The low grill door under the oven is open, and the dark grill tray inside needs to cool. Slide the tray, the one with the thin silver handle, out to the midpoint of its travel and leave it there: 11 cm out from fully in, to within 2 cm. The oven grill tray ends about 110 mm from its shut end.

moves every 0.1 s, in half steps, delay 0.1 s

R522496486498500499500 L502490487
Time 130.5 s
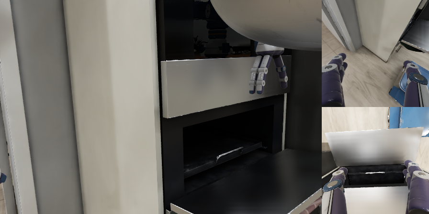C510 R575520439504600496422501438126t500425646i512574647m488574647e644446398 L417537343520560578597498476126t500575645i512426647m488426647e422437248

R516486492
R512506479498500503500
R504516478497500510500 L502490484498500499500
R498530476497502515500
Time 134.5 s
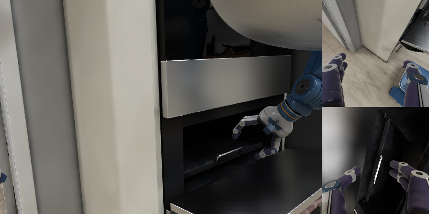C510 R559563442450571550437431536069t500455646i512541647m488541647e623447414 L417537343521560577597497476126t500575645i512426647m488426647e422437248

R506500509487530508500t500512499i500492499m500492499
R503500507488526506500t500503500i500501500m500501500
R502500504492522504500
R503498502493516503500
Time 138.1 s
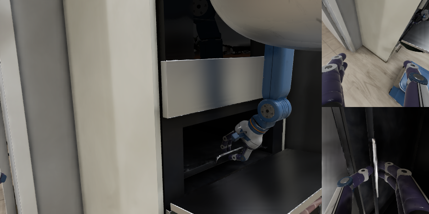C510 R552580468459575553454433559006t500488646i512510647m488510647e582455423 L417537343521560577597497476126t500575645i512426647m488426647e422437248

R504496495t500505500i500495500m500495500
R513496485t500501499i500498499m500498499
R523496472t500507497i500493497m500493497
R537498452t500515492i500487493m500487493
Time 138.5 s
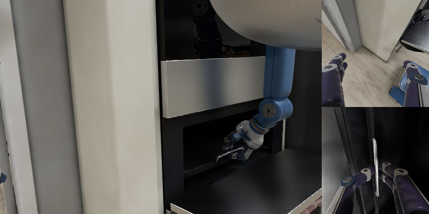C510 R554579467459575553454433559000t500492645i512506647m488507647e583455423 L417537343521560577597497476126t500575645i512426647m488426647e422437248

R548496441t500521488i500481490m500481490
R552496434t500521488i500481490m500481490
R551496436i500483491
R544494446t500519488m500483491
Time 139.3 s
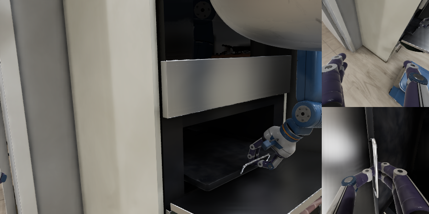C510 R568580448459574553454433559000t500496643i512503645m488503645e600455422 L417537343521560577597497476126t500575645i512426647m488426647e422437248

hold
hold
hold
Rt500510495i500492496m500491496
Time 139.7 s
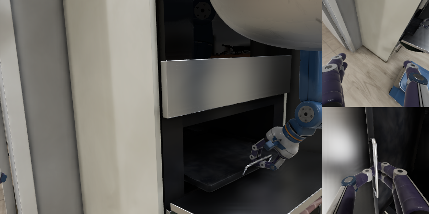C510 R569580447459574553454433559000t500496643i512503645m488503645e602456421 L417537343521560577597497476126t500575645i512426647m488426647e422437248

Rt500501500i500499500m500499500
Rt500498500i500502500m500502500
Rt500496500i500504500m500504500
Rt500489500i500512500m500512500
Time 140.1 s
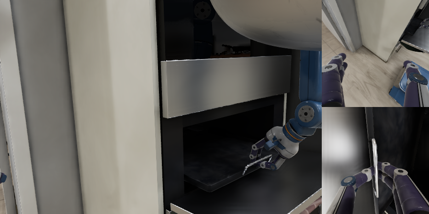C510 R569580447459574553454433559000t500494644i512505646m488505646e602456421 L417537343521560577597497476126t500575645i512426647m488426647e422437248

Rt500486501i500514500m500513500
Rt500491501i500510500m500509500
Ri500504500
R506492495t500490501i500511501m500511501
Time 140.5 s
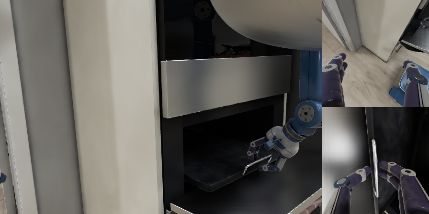C510 R569579446459575553454433559018t500482645i512517646m488517646e602455421 L417537343521560577597497476126t500575645i512426647m488426647e422437248

R509482487t500479501i500521501m500521501
R513466472t500481500m500519500
R509452453
R499442440
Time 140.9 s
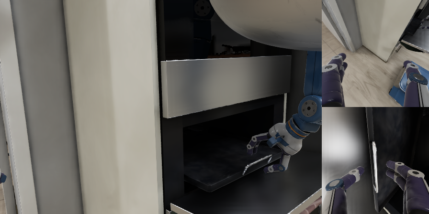C510 R570575443459575553454433559055t500463646i512535647m488535647e608453420 L417537343521560577597497476126t500575645i512426647m488426647e422437248

R487444436
R480450442
R477458446
R480468459
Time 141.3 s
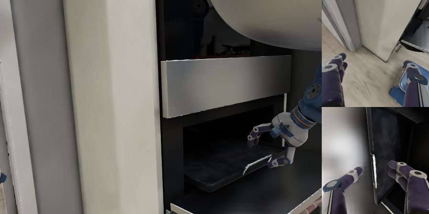C510 R566565431460575553454433559060t500461645i512538647m488538647e625450413 L417537343521560577597497476126t500575645i512426647m488426647e422437248

R485476469
R492484480
R500490490
hold
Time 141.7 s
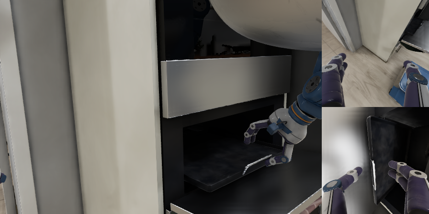C510 R562562425459575553454433559060t500461645i512538647m488538647e623449414 L417537343521560577597497476126t500575645i512426647m488426647e422437248

hold
hold
hold
hold
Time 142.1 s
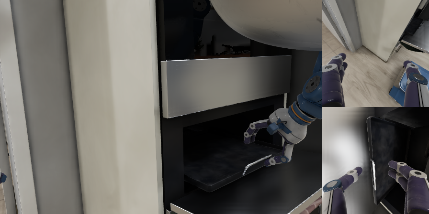C510 R562562425459574553454433559060t500461645i512538647m488538647e623449414 L417537343521560577597497476126t500575645i512426647m488426647e422437248

hold
hold
hold
hold
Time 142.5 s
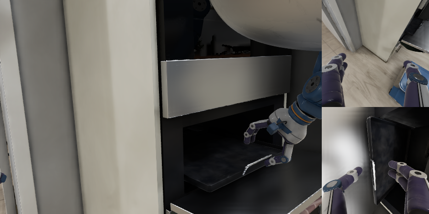C510 R562562425459574553454433559060t500461645i512538647m488538647e623449414 L417537343521560577597497476126t500575645i512426647m488426647e422437248

hold
hold
hold
hold
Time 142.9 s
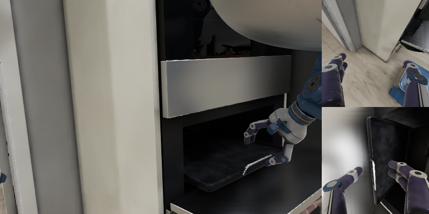C510 R562562425459574553454433559060t500461645i512538647m488538647e623449414 L417537343521560577597497476126t500575645i512426647m488426647e422437248

hold
hold
hold
hold
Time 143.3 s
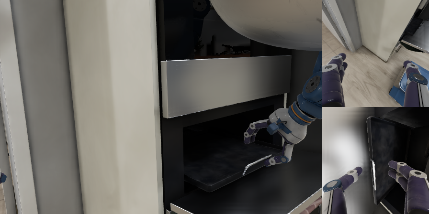C510 R562562425459574553454433559060t500461645i512538647m488538647e623449414 L417537343521560577597497476126t500575645i512426647m488426647e422437248

done
